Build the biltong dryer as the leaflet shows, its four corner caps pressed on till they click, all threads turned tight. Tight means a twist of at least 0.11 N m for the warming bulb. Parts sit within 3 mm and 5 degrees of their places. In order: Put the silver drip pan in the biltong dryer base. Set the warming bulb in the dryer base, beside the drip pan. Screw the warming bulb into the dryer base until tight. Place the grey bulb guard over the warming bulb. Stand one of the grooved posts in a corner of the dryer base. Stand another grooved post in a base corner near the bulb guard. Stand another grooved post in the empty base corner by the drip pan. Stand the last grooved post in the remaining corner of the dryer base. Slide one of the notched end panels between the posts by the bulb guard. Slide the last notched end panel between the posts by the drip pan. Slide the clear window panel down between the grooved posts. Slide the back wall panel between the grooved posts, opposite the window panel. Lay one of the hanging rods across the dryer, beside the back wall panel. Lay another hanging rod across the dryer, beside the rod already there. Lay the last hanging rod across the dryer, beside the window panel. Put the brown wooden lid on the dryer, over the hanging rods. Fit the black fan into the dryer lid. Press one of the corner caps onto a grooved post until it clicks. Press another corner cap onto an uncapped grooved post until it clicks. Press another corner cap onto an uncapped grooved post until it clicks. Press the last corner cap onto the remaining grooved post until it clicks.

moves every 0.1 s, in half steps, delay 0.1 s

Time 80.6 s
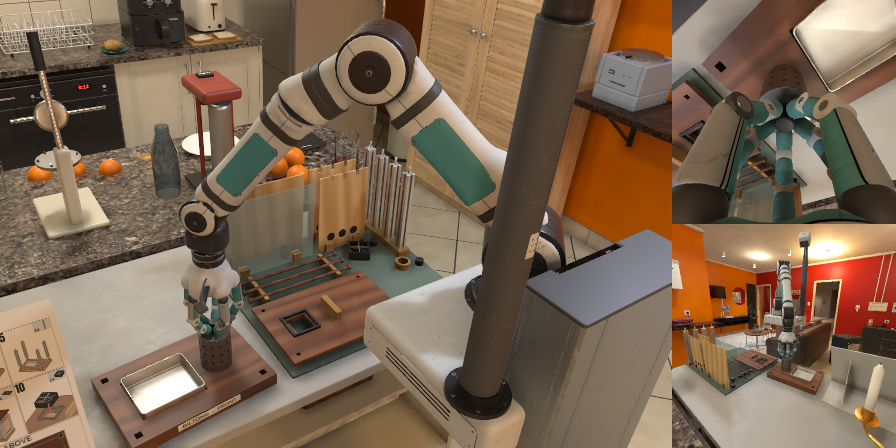C532 R447699480500600500440500580019t500483646i517495646m510515647r490515646l483495646e516563462

Rt500495500m503504499r497504500
Rm501501500
hold
hold
hold
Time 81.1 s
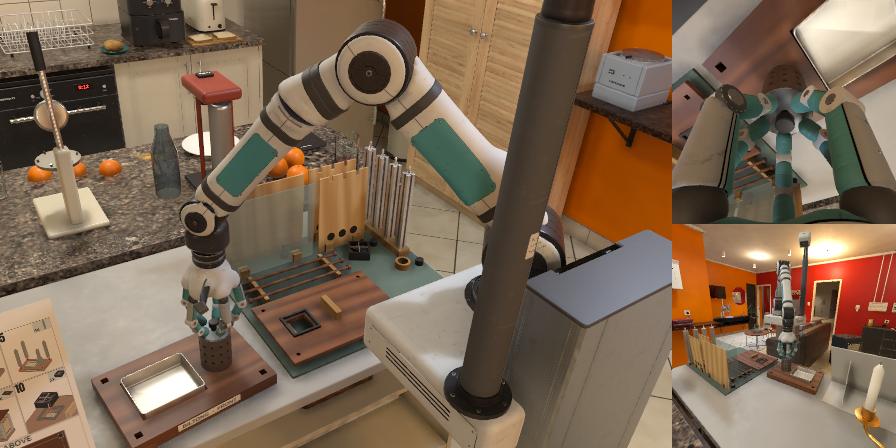C532 R447700480500600500440500580032t500476646i523493646m514519647r486520646l477493646e516563462

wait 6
R501494499
R501484499e499488499
R503470500e497472500
R503456500e497460500
R503448500e501454499
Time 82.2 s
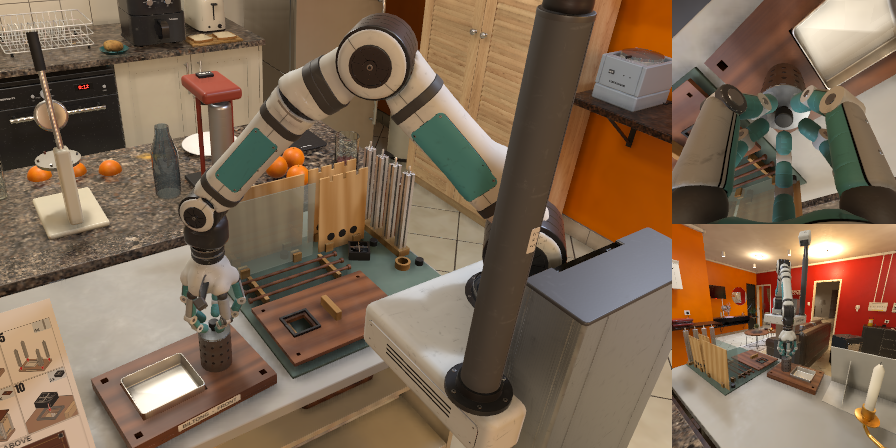C532 R447696480500600500440500580032t500476646i523493646m514519647r486520646l477493646e516559462

R503446500e503454497
R503452500e501458499
R503458500e499462499
R503458500e499462499
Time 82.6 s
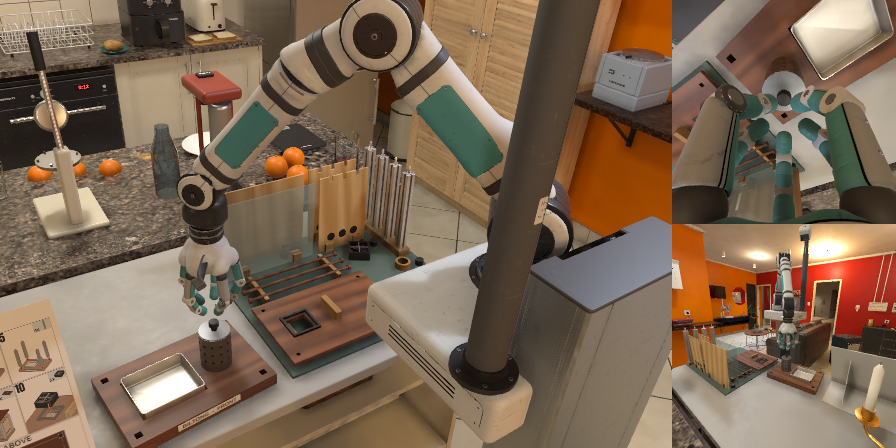C532 R447685480500600500440500580032t500476646i523493646m514519647r486520646l477493646e516549462

R504458499e499462499
R504460499e497462500
R504458499e497462500
R503458500e497462500
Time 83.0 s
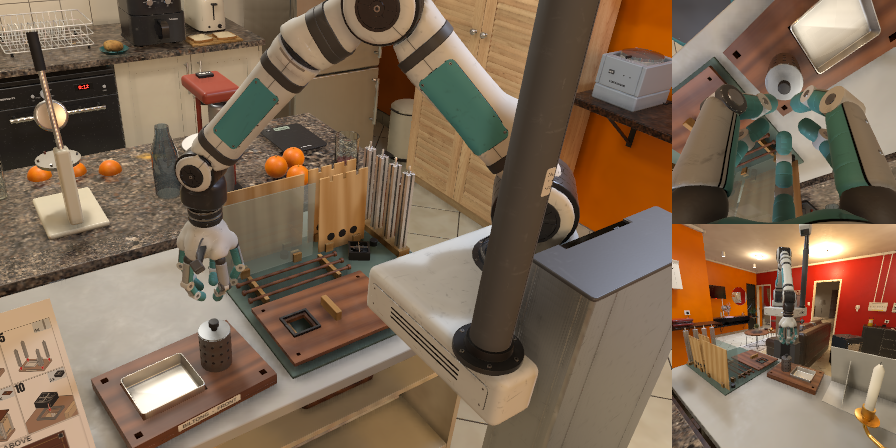C532 R447677480500600500440500580032t500476646i523493646m514519647r486520646l477493646e517541462

R503460500e497462500
R503468500e492466500
R501480499e492478500
hold
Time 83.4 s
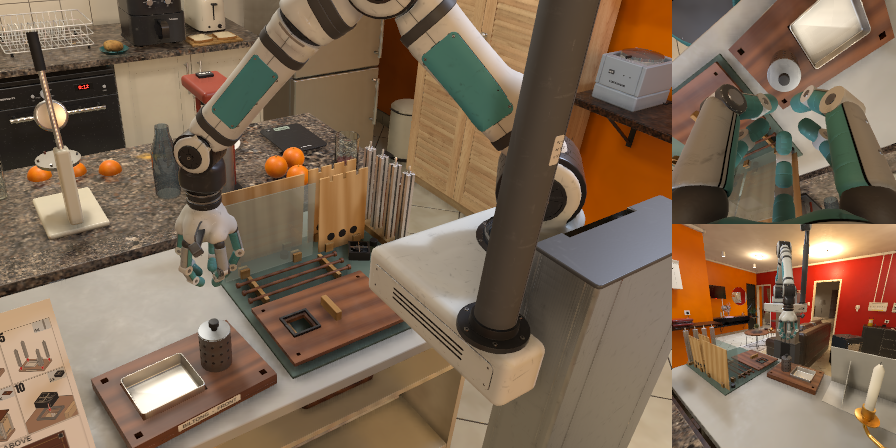C532 R447669480500600500440500580032t500476646i523493646m514519647r486520646l477493646e516532462

R504498499
hold
hold
hold
